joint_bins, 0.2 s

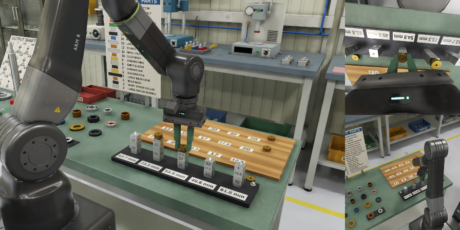R joints 16 30 105 0 45 154, 418 -170 76, 0 0 -100, -17 99 0, 23. Torso joints 381. Base. Camera -263 -513 468, 81 45 -37, 50 -87 2

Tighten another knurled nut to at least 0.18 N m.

128 128 128 128 128 155 1 128 128 128 128
